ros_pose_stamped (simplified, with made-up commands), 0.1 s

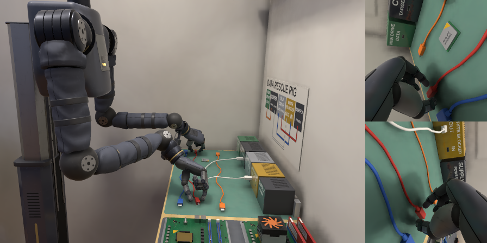R 435 -127 18, 7 -57 -82, 99 14 0, 13, tips 15 27 124, 15 66 126, 7 44 74, -10 40 66, -22 39 59. L 476 360 18, 4 57 -82, -100 8 0, 13, tips 15 -27 124, 15 -67 125, 6 -44 74, -10 -41 66, -21 -39 60. Base. Camera 341 -974 466, 5 97 -22, 100 -4 2
right_pose: {position: {x: 0.4351, y: -0.1268, z: 0.0184}, orientation: {x: 0.626, y: 0.719, z: -0.200, w: 0.226}}
right_gripper: {position: 0.0128}
right_thumb: {thumb_x: 0.0152, thumb_y: 0.0273, thumb_z: 0.1242}
right_index: {index_x: 0.0150, index_y: 0.0663, index_z: 0.1256}
right_middle: {middle_x: 0.0067, middle_y: 0.0438, middle_z: 0.0738}
right_ring: {ring_x: -0.0097, ring_y: 0.0401, ring_z: 0.0657}
right_little: {little_x: -0.0216, little_y: 0.0393, little_z: 0.0592}
left_pose: {position: {x: 0.4759, y: 0.3597, z: 0.0181}, orientation: {x: -0.647, y: 0.700, z: 0.205, w: 0.219}}
left_gripper: {position: 0.0131}
left_thumb: {thumb_x: 0.0150, thumb_y: -0.0270, thumb_z: 0.1239}
left_index: {index_x: 0.0152, index_y: -0.0666, index_z: 0.1250}
left_middle: {middle_x: 0.0064, middle_y: -0.0436, middle_z: 0.0744}
left_ring: {ring_x: -0.0097, ring_y: -0.0406, ring_z: 0.0662}
left_little: {little_x: -0.0215, little_y: -0.0391, little_z: 0.0597}
base: {forward: 0.0000, left: 0.0000, turn_left: 0.000}

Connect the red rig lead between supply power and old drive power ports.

right_pose: {position: {x: 0.4359, y: -0.1261, z: 0.0123}, orientation: {x: 0.627, y: 0.719, z: -0.198, w: 0.225}}
right_gripper: {position: 0.0131}
right_thumb: {thumb_x: 0.0152, thumb_y: 0.0278, thumb_z: 0.1244}
right_index: {index_x: 0.0148, index_y: 0.0666, index_z: 0.1256}
right_middle: {middle_x: 0.0067, middle_y: 0.0437, middle_z: 0.0738}
right_ring: {ring_x: -0.0097, ring_y: 0.0401, ring_z: 0.0658}
right_little: {little_x: -0.0214, little_y: 0.0393, little_z: 0.0592}
left_pose: {position: {x: 0.4759, y: 0.3597, z: 0.0120}, orientation: {x: -0.647, y: 0.700, z: 0.205, w: 0.220}}
left_gripper: {position: 0.0134}
left_thumb: {thumb_x: 0.0150, thumb_y: -0.0268, thumb_z: 0.1239}
left_index: {index_x: 0.0151, index_y: -0.0669, index_z: 0.1250}
left_middle: {middle_x: 0.0063, middle_y: -0.0436, middle_z: 0.0744}
left_ring: {ring_x: -0.0097, ring_y: -0.0406, ring_z: 0.0663}
left_little: {little_x: -0.0216, little_y: -0.0397, little_z: 0.0590}
